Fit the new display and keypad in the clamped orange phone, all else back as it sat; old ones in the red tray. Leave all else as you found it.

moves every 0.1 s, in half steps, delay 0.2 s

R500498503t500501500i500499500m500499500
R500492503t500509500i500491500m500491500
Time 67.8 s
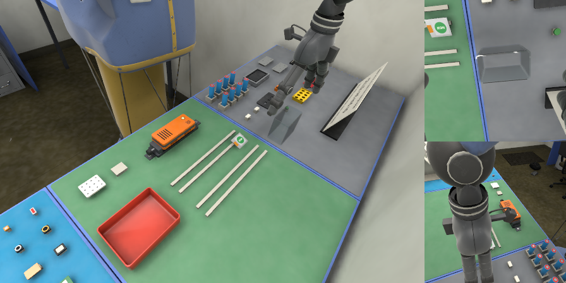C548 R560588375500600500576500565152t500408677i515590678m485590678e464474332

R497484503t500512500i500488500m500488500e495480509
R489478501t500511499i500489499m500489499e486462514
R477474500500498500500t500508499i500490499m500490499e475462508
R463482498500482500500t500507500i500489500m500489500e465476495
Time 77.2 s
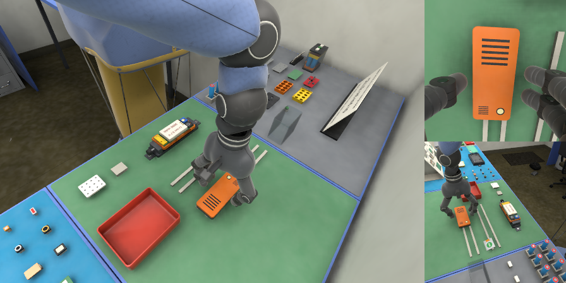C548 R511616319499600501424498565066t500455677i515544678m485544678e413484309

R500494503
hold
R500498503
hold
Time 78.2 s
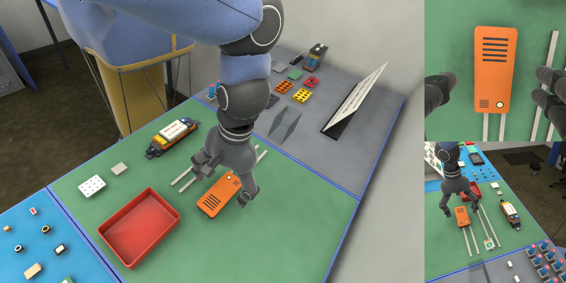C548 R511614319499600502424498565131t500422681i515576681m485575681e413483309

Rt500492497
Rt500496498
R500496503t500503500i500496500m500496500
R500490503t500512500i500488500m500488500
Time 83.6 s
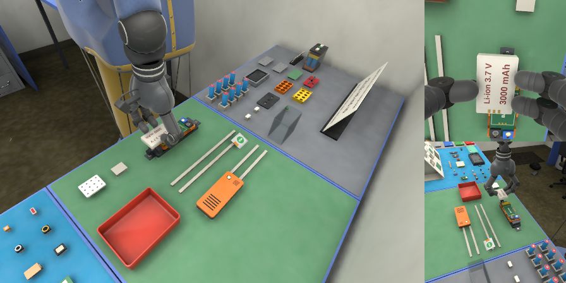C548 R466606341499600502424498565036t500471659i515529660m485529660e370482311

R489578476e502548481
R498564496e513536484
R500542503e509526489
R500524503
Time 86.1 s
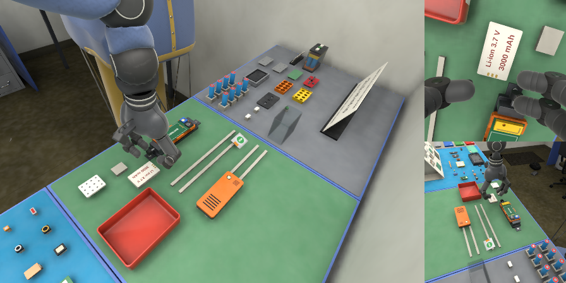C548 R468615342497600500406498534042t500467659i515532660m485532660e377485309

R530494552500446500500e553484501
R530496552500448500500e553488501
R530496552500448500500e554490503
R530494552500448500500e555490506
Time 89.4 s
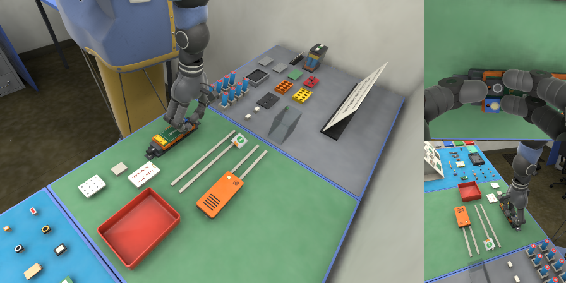C548 R488618374497600497435496424014t500481659i515517661m485517661e423477314

Rt500509494i500490495m500490495
Rt500515490i500484492m500484492
Rt500517489i500483491m500483491
Rt500518488i500482491m500482491
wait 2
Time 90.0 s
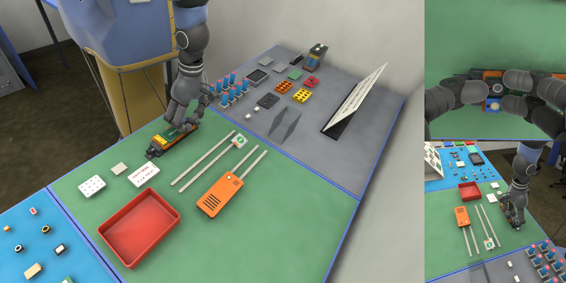C548 R488618374497600497435496424013t500481659i515517661m485517661e423477314

R500496503
R500492503
R502486504
R500480503
R499472502
R502468494
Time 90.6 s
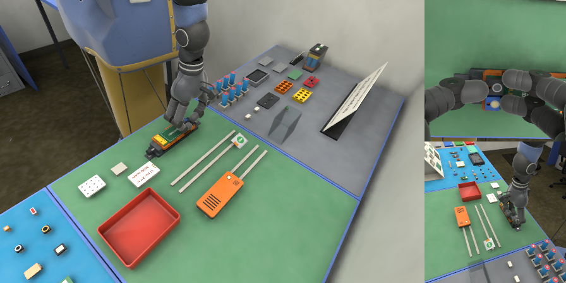C548 R488616374497600497435496424013t500481660i515516661m485516661e421476314

R512480466
R521502439e467514486
R523536434e484534479
R520558444e499548476
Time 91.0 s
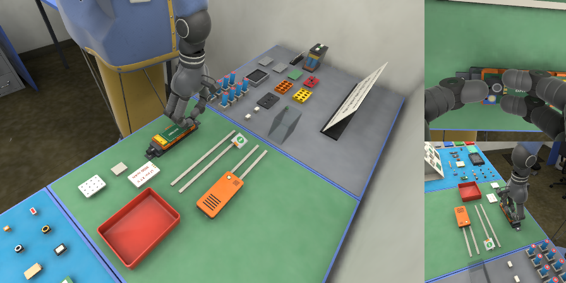C548 R490613367497600497435496424013t500481660i515516661m485516661e416475314

R514556467498500499500e506546479
R504540488e506532487
R500524500
R500514503
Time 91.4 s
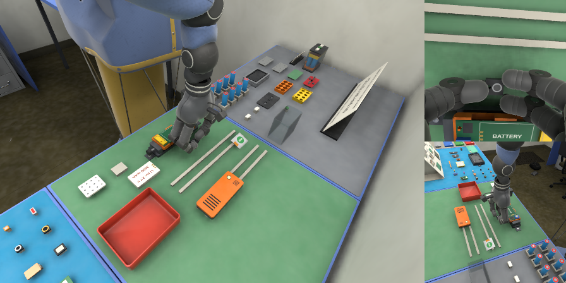C548 R493624358497600498435496424013t500481660i515516661m485516661e417483310

hold
R500500503
hold
hold
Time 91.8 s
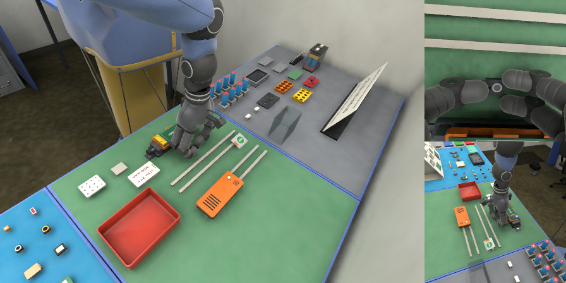C548 R493626358498600497435496424013t500481660i515516661m485516661e418484309

R500498503t500510494i500491496m500491496
Rt500500499i500499500m500499500
R500496503t500498500i500502500m500501500
Rt500497500i500503500m500503500
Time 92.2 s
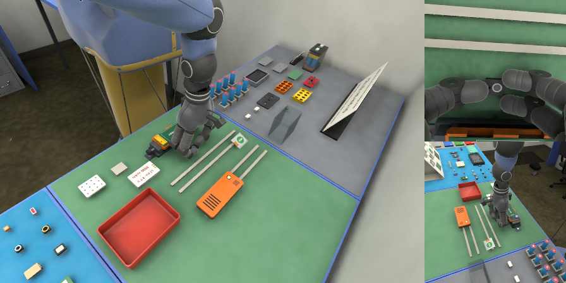C548 R493626358498600497435496424013t500481659i515516661m485516661e418485309

Rt500496500i500505500m500505500
Rt500495500i500506500m500506500
Rt500497499i500504499m500504499
hold
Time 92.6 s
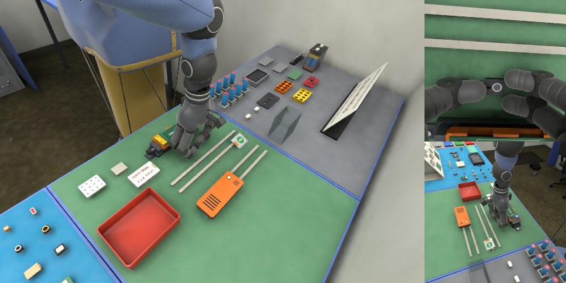C548 R493626358498600497435496424021t500477659i515521661m485520661e418484309

R500490503
R500482503t500501500
R498472506
R496462512
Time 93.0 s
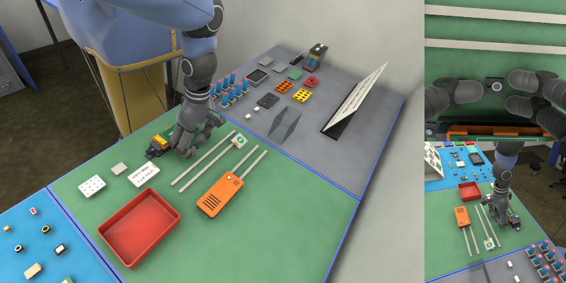C548 R493625358498600497435496424025t500476659i515523660m485522660e418483310

R486450533
R475446557e489460517
R467462573e503466518
R463484578e516480513
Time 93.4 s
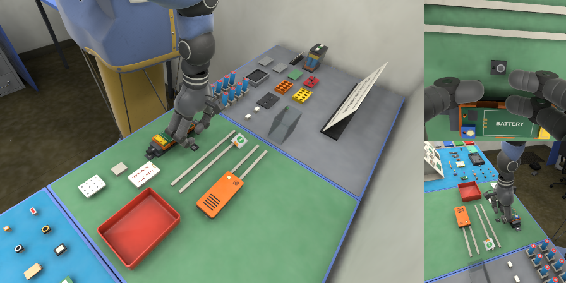C548 R490615365498600497435496424024t500476659i515523660m485523660e415476313

R471504561e522500505
R484516539
R492520519
R497516507
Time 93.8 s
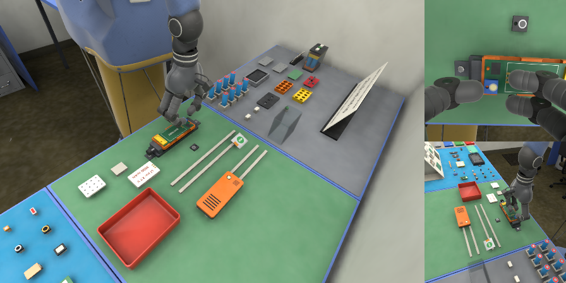C548 R484616378498600497435496424024t500476659i515523660m485523660e421474315

hold
hold
hold
R502504504
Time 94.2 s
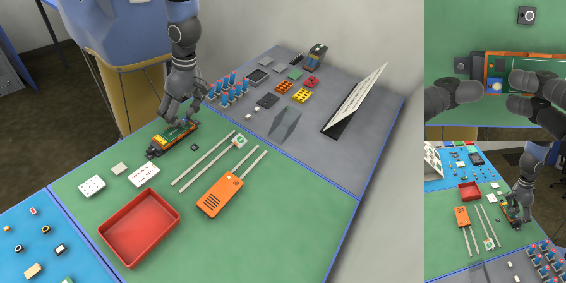C548 R483617378498600497435496424024t500476659i515523660m485523660e422476314

R500508503499500502500
R500506503
hold
hold
hold
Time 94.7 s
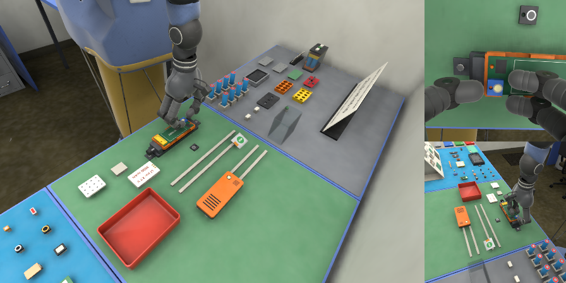C548 R483619378497600497435495424024t500476659i515523660m485523660e424477314

Rt500505500i500495500m500495500
hold
Ri500495500m500495500
Rt500503500i500495500m500495500
Rt500503500i500495500m500495500
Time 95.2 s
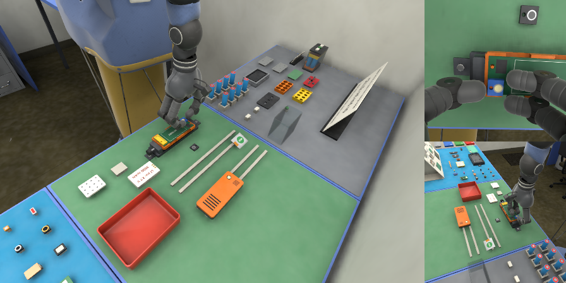C548 R483619378497600497435495424015t500481659i515518660m485518660e423477314

Rt500503500i500495500m500495500
Rt500504500i500500499m500500499
Rt500503498i500496498m500496498
Rt500509493i500491494m500490494
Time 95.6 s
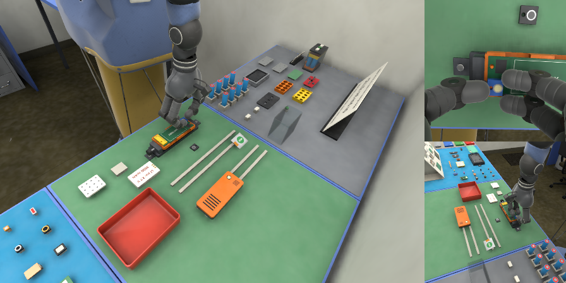C548 R483619378497600497435495424010t500483659i515516661m485516661e423477314

Rt500515489i500484491m500484491
Rt500517488i500483490m500483490
Ri500483491
Rt500518488
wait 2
R500494503
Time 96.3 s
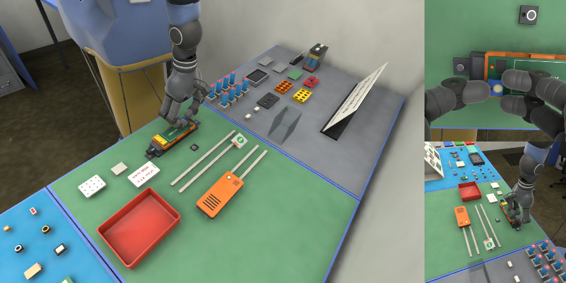C548 R483619378497600497435495424010t500483659i515516661m485516661e423477314

R500490503
R500484503
R500482503
R502476501
R507474501
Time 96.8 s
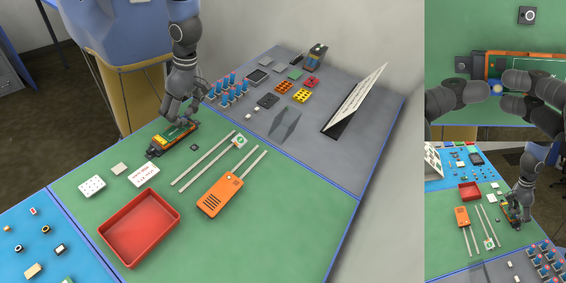C548 R483616378497600497435495424010t500483659i515516661m485516661e422475315

R528480494
R551492485e517500504
R572514478e538514500
R581532476501502498500e549532496
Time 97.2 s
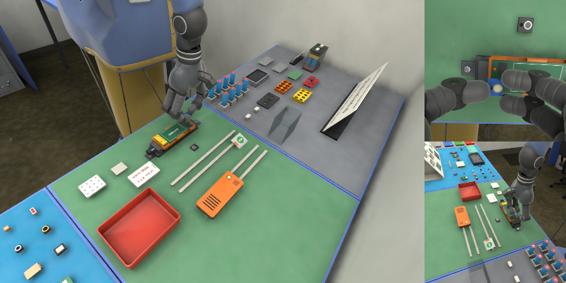C548 R491613375497600497435495424010t500483659i515516661m485516661e423473316

R565544480e545540492
R540546489e535540492
R518538497
R506526499
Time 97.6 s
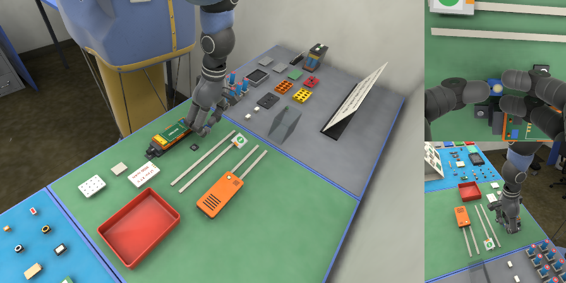C548 R504623371497600498435496424010t500483659i515516661m485516661e434480315

R500516503
R500510503
R500504503
hold
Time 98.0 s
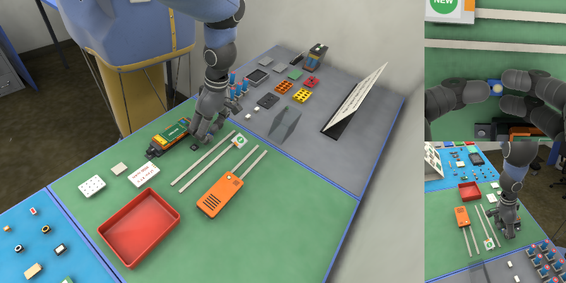C548 R504627371497600497435496424010t500483659i515516661m485516661e436483314

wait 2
R500496503t500510495i500491496m500491496
Rt500499500i500499500m500499500
Rt500498500i500501500m500502500
Rt500497500i500503500m500503500
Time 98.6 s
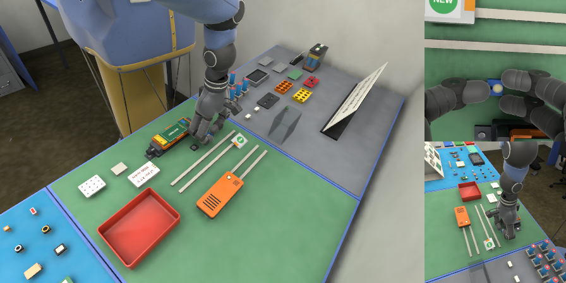C548 R504627371498600497435496424010t500483659i515515661m485515661e436484314

Rt500496500i500505500m500505500
Rt500495500i500506500m500505500
Ri500504499m500504499
R500496503t500498499
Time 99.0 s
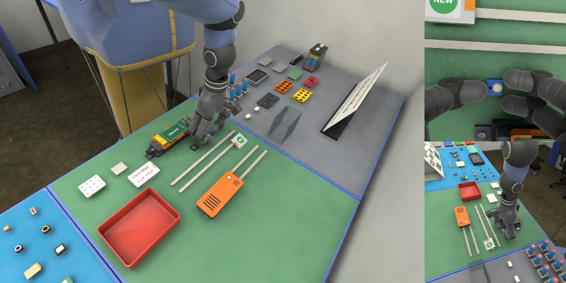C548 R504627371498600497435496424020t500478659i515520661m485520661e436484314

R500490503
R499482502
R494472498
R484464495
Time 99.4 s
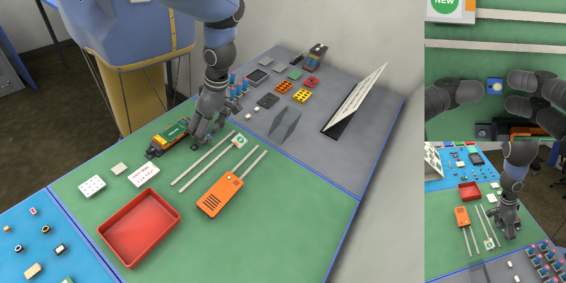C548 R504624371498600497435496424023t500477658i515522660m485522660e435482314

R459460485e440474495
R432464473e411476490
R411470464
R399476460
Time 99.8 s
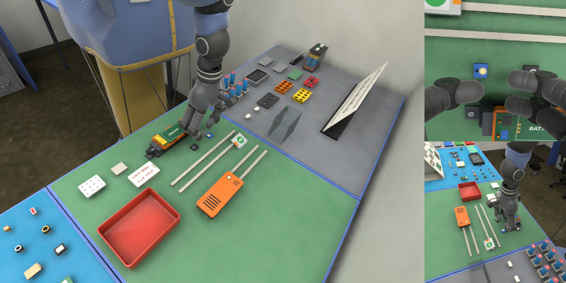C548 R492616366498600497435497424023t500477658i515522660m485522660e422477314

R403482461500498503500e376504485
R415486465e393504493
R442498476
R463514488
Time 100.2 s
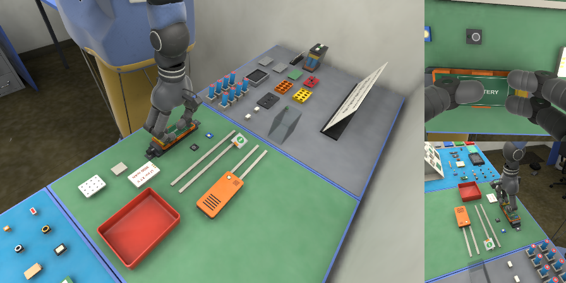C548 R472613358498600498435497424023t500477658i515522660m485522660e395477311

R484518495
R496514499
R499508502
hold
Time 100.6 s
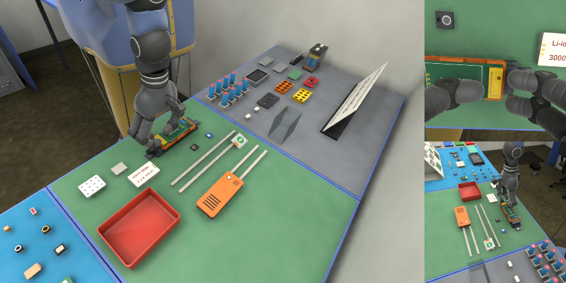C548 R469617357497600498436497424023t500477658i515522660m485522660e390480309

hold
hold
R502502504t500505500i500496500m500496500
R502506504501502498500t500506500i500495500m500495500
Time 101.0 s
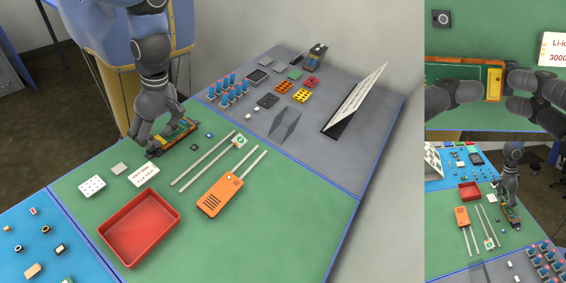C548 R469617357497600498435496424023t500477658i515522660m485522660e390481309

Ri500495500m500495500
Rt500504500i500495500m500495500
R500498503i500495500m500495500
Rt500503500i500495500m500495500
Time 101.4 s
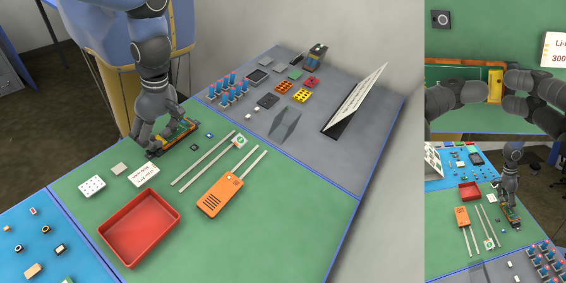C548 R469618357498600498435497424011t500483658i515516660m485517660e390482309

Rt500498500i500498500m500498500
Rt500506496i500494497m500494497
Rt500513491i500489493m500489493
Rt500519487i500484490m500484490
hold
Rt500520487i500482490m500482490
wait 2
R502494504i500482489
R502490504
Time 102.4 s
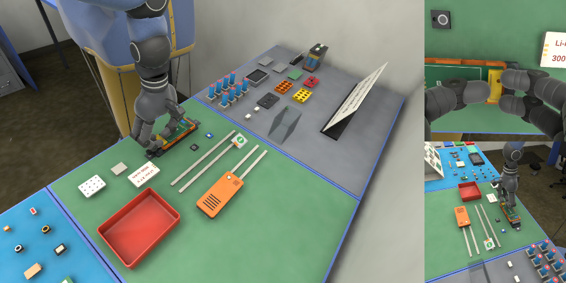C548 R469618357498600498435497424008t500484659i515514661m485515661e390482309

R500484503
R500478503
R500474503e488484508
R503472500
R518470487
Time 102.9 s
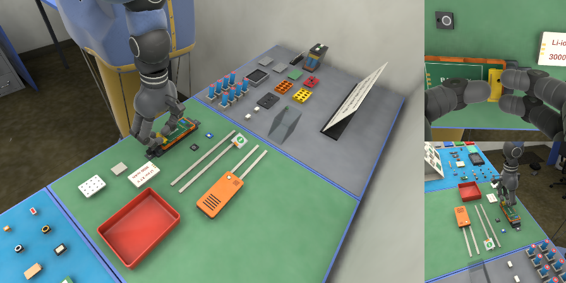C548 R469615357498600498435497424008t500484659i515514661m485514661e389479310

R535478472
R548510459
R555542454e544530487
R543554465498500499500
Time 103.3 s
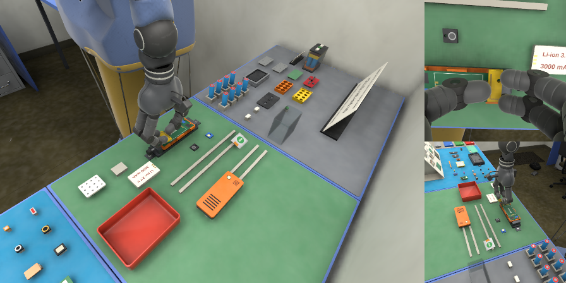C548 R476612351498600499435497424008t500484659i515514661m485514661e391478310

R524552483e520552478
R507540498e503558477
R500528503e497550482
R499516502e496532489
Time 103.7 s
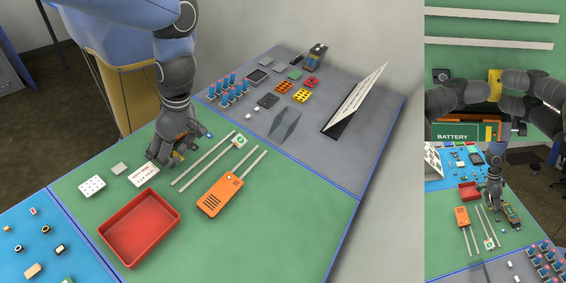C548 R482624345498600498435497424008t500484659i515514661m485514661e397487306

R502508501e499520494
Re497508497
R500500503
hold
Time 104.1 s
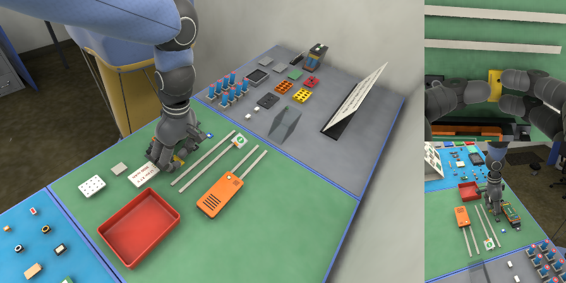C548 R482626345498600498435497424008t500484659i515514661m485514661e398491305

hold
Rt500510494i500490495m500490495
R500496503t500499500i500499500m500499500
Rt500498500i500502500m500502500
Rt500497500i500503500m500503500
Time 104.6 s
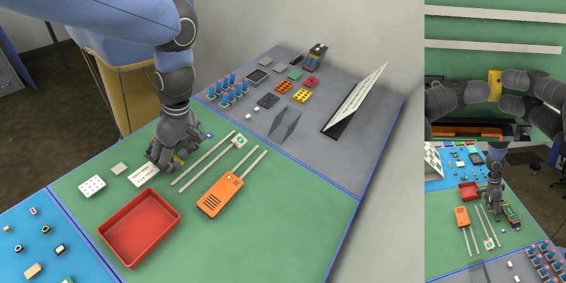C548 R482626345498600498435497424008t500483659i515514661m485514661e397491305

Rt500496500i500505500m500505500
Rt500489499i500512499m500512499
Rt500485501i500516499m500516499
R500496503
